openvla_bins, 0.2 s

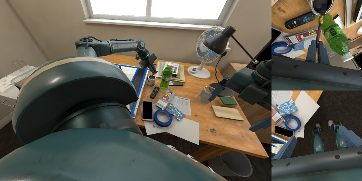R 297 63 305, 0 70 71, 50 62 -61, 110. L 132 -133 703, 55 67 51, 74 -67 9, 7. Camera 585, 0 -70 -71

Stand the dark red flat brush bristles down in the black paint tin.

128 128 128 128 128 128 255 132 129 141 102 120 116 16
